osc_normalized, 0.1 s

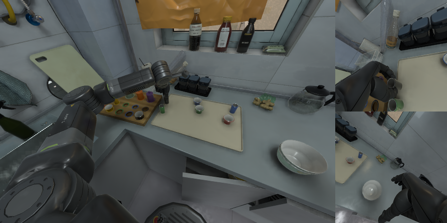R 444 -256 1054, 0 0 -100, 100 0 0, 96, tips 15 -12 123, 21 106 124, 4 106 125, -13 107 122, -28 104 102. L 569 350 882, 0 0 -100, -77 -64 0, 24, tips 15 -26 124, 24 -65 126, 6 -66 125, -10 -40 58, -21 -40 53. Base. Head 32 37. Camera 145 45 1273, 58 42 -70, 52 -85 -8

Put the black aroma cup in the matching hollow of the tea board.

[0.000, 0.000, 0.000, 0.000, 0.000, 0.000, -1.00, 0.000, 0.000, 0.000, 0.000, 0.000, 0.000, 0.000, 0.000, 0.000, 0.000, 0.000, 0.000, 0.000, 0.000, 0.000, 0.000, 0.000, 0.000, 0.000, 0.000, 0.000, 0.81, 0.000, 0.000, 0.000, 0.000, 0.000, 0.000, 0.000, 0.000, 0.000, -0.006, -0.005, -0.003, 0.000, 0.000, 0.000, 0.000, 0.000, 0.000, 0.000, 0.000]
